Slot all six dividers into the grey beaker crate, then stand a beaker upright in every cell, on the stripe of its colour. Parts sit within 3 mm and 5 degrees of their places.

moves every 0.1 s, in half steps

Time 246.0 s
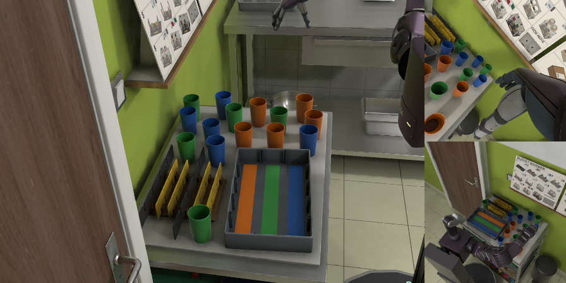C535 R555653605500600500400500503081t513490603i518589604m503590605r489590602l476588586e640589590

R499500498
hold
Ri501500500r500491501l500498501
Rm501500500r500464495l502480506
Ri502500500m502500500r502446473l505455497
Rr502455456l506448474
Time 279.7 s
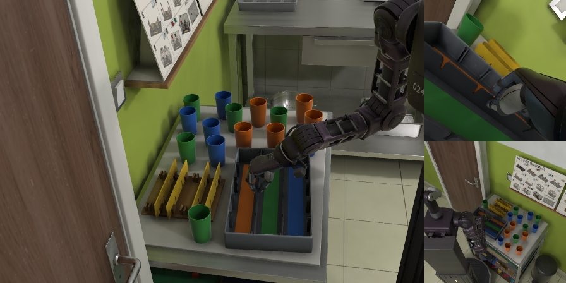C535 R520721498485599503402485515000t512534604i520544605m504544604r492532550l483534545e608684528

R499498498500500500500t500496500i501504500m501504500
R501486497t500493500i501509500m500508500r500500501l500500501
R497474499t500493500i500509500m500508500r500501503l500500502
R470464503i499506500r500500502l500500503
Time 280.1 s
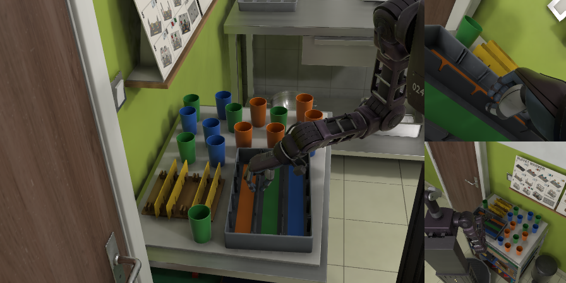C535 R520719498485599503402485515009t512528604i521549605m505550605r492532550l482534546e607684528

R440464508500502500500t500498500r500502504
R412474515r500501503
R396486518501504497500i500500501m500500501l500500501
R389492519l500500501
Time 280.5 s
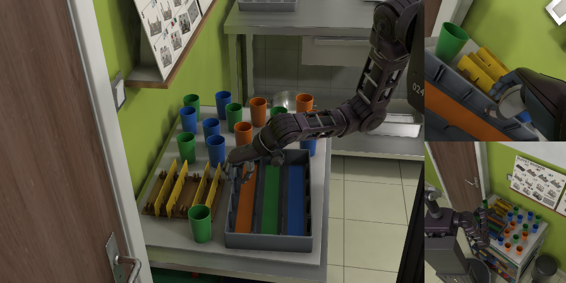C535 R504714501486599503402486517017t512524604i520554605m505554605r492533555l482534548e592684527

R391492518499504498500
R392490520e404476494
R392490520500502500500l500499501e405468491
R392492520500504500500e405464485
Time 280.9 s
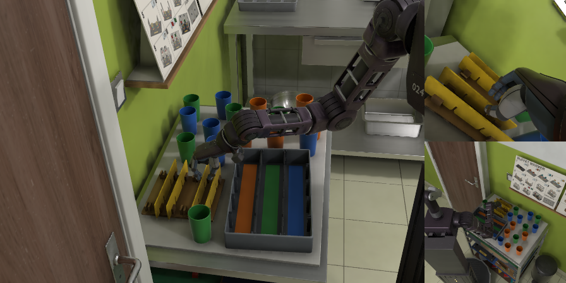C535 R482712505487599503403487519017t512524604i520554606m505554605r492533555l482533549e572680525

R393492517
R396492518500502500500
R404496516500502500500
R438510509
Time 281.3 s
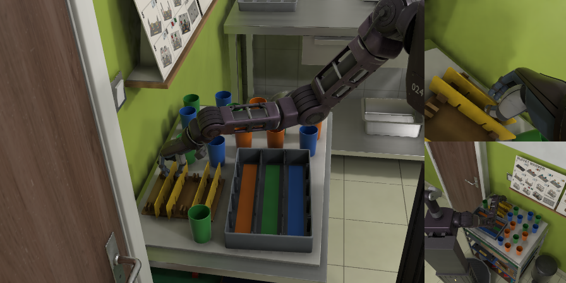C535 R463711508489599503403488521017t512525604i520554606m505554605r492533555l482533550e554671520

R473520504
R496518500
hold
R504500498
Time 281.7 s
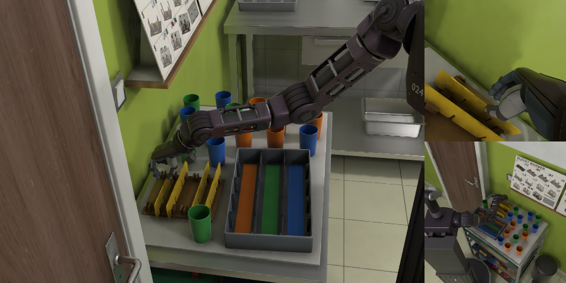C535 R457714509488599503403488521017t512525604i520554606m505554605r492533555l482533550e551668517

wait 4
R504498498
hold
R504498498
hold
hold
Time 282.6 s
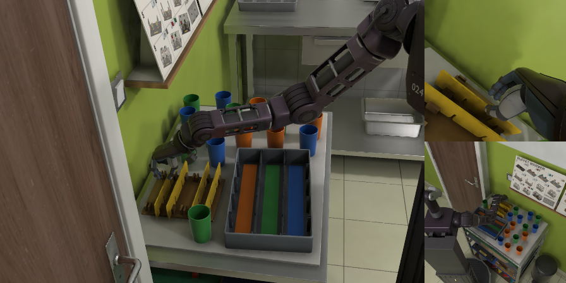C535 R457714509488599503403488521017t512525604i520554606m505554605r492533555l482533550e551668518

R500514500t500504501i500494500m500495500
R498530501500502500500t500504501
R500530500t500505500i500493500m500494500
R501520497t500507499i500493499m500494499
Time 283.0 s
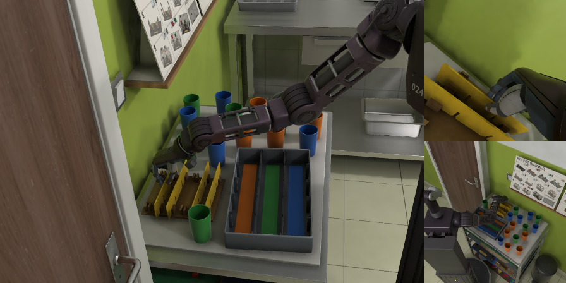C535 R457719509488599503403488522007t512529605i520547606m505548606r492533555l482533550e550668516

R502510499t500507499i500494499m500494499
Rt500501500m500495500
Rt501508497i499496498m500498498r500501500
Rt503522490i497490495m499492495r500501498l500500498
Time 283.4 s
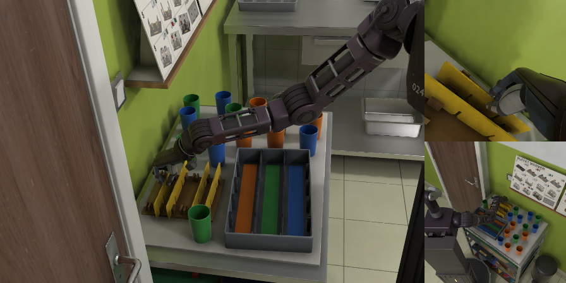C535 R457720509488599503403488522000t512531605i520543605m505544605r492534555l482533550e550668516

Rt505533481i495485492m499487491r500500497l501500498
R502500499t505534479i495484491m499486491
Rt505533480i495483491r500500498l501501498
Rt505532481m499485491r500500498
Rr500500498l500500498
Rr500500498l500500498
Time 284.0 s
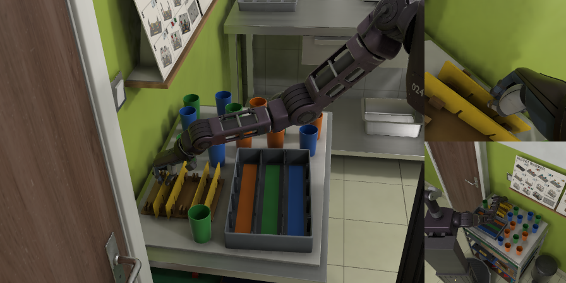C535 R457720509488599503403488522000t512534603i519543605m505543604r492534551l483533546e550668516

hold
Rr500498499
hold
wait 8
R502482499
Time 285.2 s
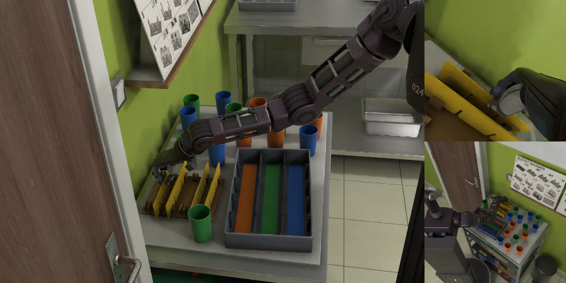C535 R457720509488599503403488522000t512534603i519543605m505543604r492532550l482533545e550668516

R504460498500498500500
R512430501500494500500
R523412502498486501500
R541426507498476501500
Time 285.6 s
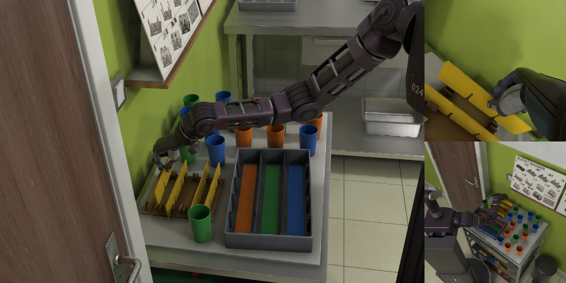C535 R459707510488599501402488516000t512534603i519543605m505543604r492532550l482533545e553669521

R557454509498466501500
R565476511500460500500
R567484511500458500500
R566488509497458499500
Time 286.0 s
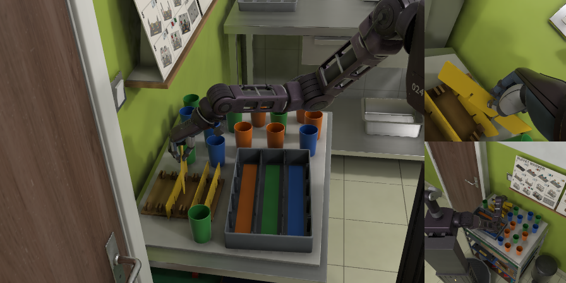C535 R472702512488599498401487489000t512534603i519543605m505543604r492532550l482533545e562671535

R566492509497458499500
R564492510497458499500
R564490510498458501500
R565490511498460501500
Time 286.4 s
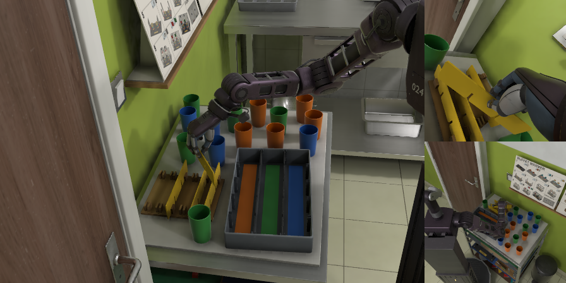C535 R484700514489599493408487462000t512534603i519543605m505543604r492532550l482533545e571668549

R563490512499460498500
R562490511499460498500
R562490511497458499500
R562492511497458499500
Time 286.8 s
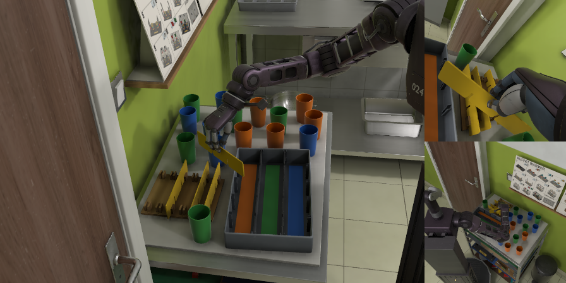C535 R497698516492599490423487438000t512534603i519543605m505543604r492532550l482533545e578660561

R562490511499460498500
R563490508499460498500
R563490508499460498500
R563492508499460498500
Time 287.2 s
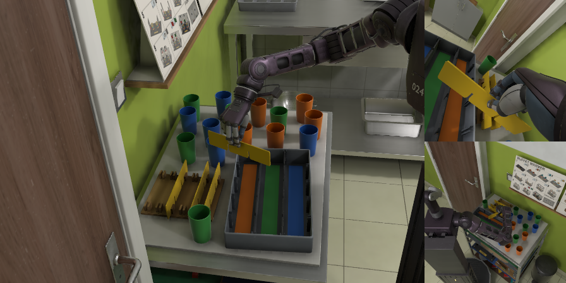C535 R510696518495599487443487419000t512534603i519543605m505543604r492532550l482533545e584654568

R562492509499460498500
R562492511499458498500
R562494509499460498500
R561502507499462498500
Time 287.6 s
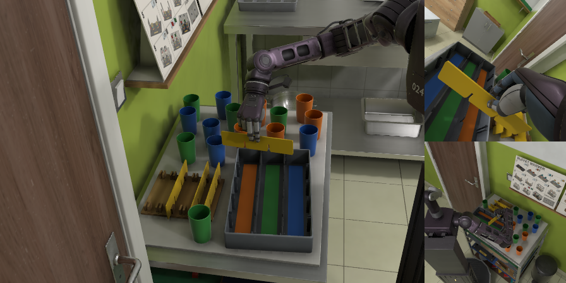C535 R521695520499599486464487407000t512534603i519543605m505543604r492532550l482533545e589651571

R556516507499464498500
R542532505499472498500
R528544502501480497500
R515546499
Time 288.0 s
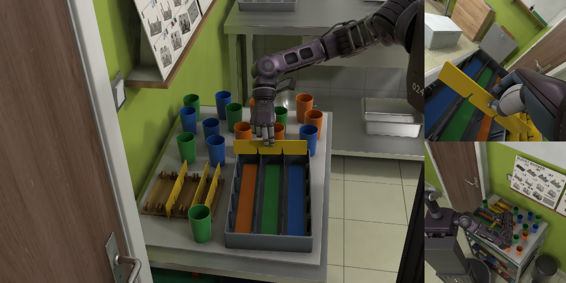C535 R531702522503599486485486402000t512534603i519543605m505543604r492532550l482533545e592652571

R506538499502496499500
R502524499
hold
hold
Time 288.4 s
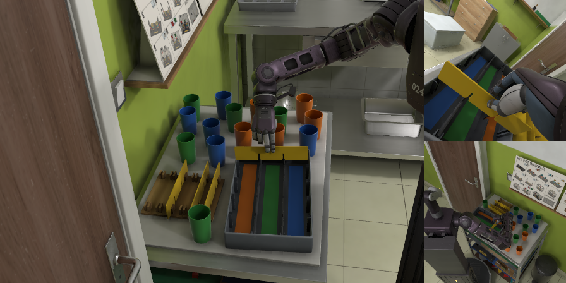C535 R531706522504599486485487402000t512534603i519543605m505543604r492532550l482533545e592654570

hold
hold
hold
R498498496
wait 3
R504500505497500499500
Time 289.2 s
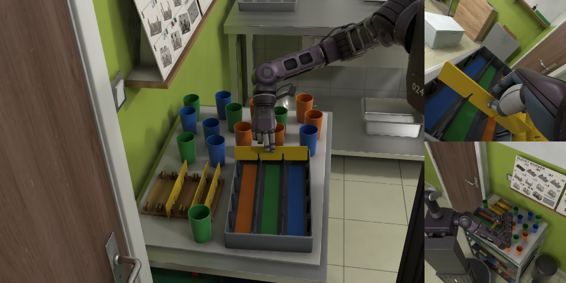C535 R531706522504599486485487402000t512534603i519543605m505543604r492532550l482533545e592654570

R510500511495500498500
R509502509
hold
R501502497
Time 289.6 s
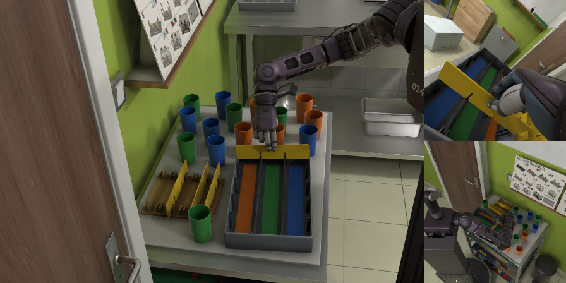C535 R532706524504599484485485402000t512534603i519543605m505543604r492532550l482533545e593654570

R501502497
R501506497
R501508497
R499508498
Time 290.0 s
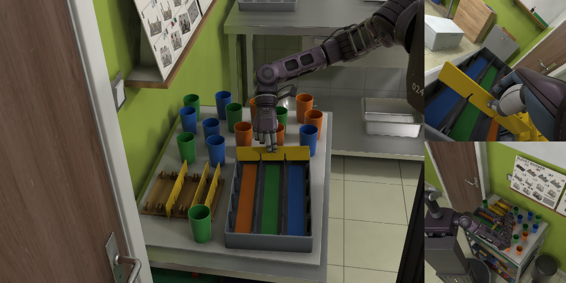C535 R532707524504599484485485402000t512534603i519543605m505543604r492532550l482533545e593654569

R499508498
R499508498
R496508497
R496508497
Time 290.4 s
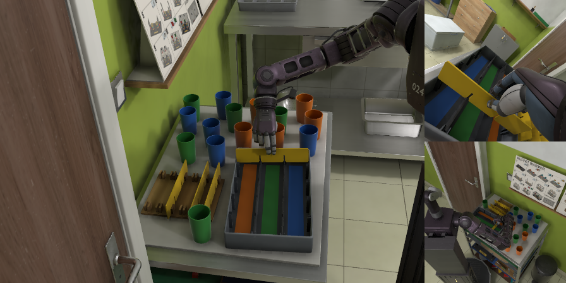C535 R532709524504599484485485402000t512534603i519543605m505543604r492532550l482533545e593655569

R499510498
R501512497
R499512498
R499508498
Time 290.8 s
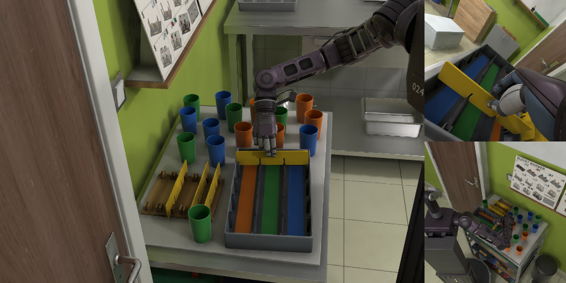C535 R532711524505599484485485402000t512534603i519543605m505543604r492532550l482533545e593656568

hold
hold
hold
R501510497501498502500
R501520497502498504500
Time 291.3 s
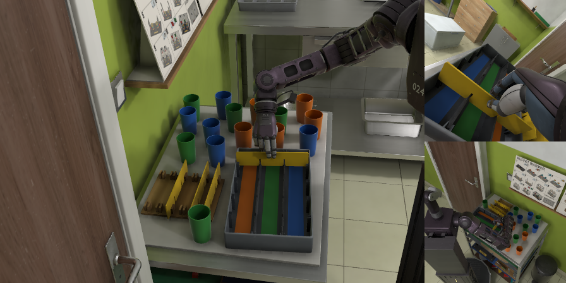C535 R532713524504599484486485402000t512534603i519543605m505543604r492532550l482533545e593657568

R501528497501500506500
R503528496501500506500
R503526496
R503532496502500504500
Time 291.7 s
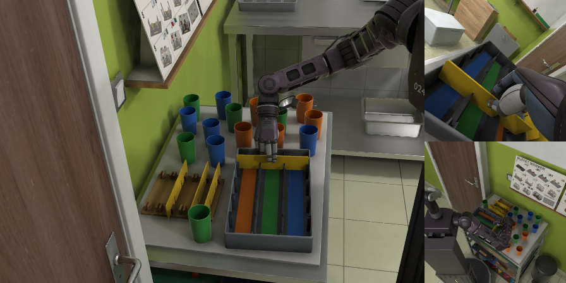C535 R532716524499599484487484402000t512534603i519543605m505543604r492532550l482533545e594659566

R501538497
R502540499
R499532498
R502524499
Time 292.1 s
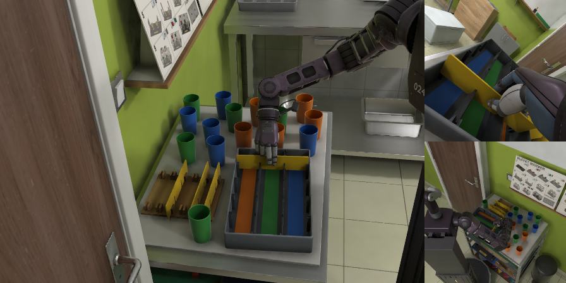C535 R532718524498599484487484402000t512535603i519544605m505544604r492532550l482533545e594660565

hold
hold
R501514497
R501504497
R501490497
